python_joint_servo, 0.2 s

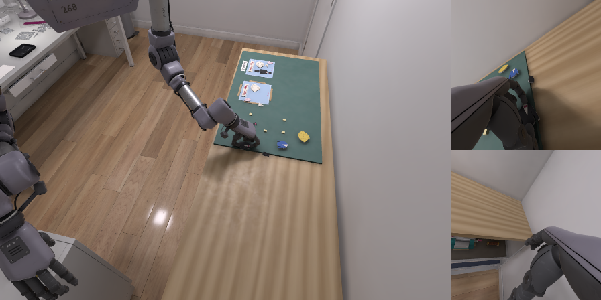R joints 1 26 110 22 -73 9, 486 -386 1040, 0 0 -100, 100 0 0, 96, tips 15 -12 123, 26 105 124, 5 106 125, -16 106 122, -40 102 103. L joints -8 -5 79 -43 -53 71, 395 309 830, 0 1 -100, -62 -79 -1, 24, tips 15 -19 109, 23 -73 110, 5 -43 71, -11 -40 63, -27 -38 57. Torso joints 720. Base. Camera 828 -204 1654, -45 42 -79, 65 76 3
right.servo_j([0.016, 0.453, 1.925, 0.380, -1.266, 0.160])
right.gripper.move(0.096)
right.move_thumb(0.015, -0.012, 0.123)
right.move_index(0.026, 0.105, 0.124)
right.move_middle(0.005, 0.106, 0.125)
right.move_ring(-0.016, 0.106, 0.122)
right.move_little(-0.040, 0.102, 0.103)
left.servo_j([-0.138, -0.085, 1.374, -0.743, -0.921, 1.242])
left.gripper.move(0.024)
left.move_thumb(0.015, -0.019, 0.109)
left.move_index(0.023, -0.073, 0.110)
left.move_middle(0.005, -0.043, 0.071)
left.move_ring(-0.011, -0.040, 0.063)
left.move_little(-0.027, -0.038, 0.057)
torso.move(0.720)
base.move(0.000, 0.000, 0.000)

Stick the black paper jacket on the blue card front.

left.servo_j([-0.137, -0.085, 1.373, -0.744, -0.921, 1.243])
left.gripper.move(0.009)
left.move_thumb(0.016, -0.023, 0.108)
left.move_index(0.022, -0.068, 0.108)
left.move_middle(0.005, -0.043, 0.068)
left.move_ring(-0.011, -0.040, 0.060)
left.move_little(-0.027, -0.038, 0.055)
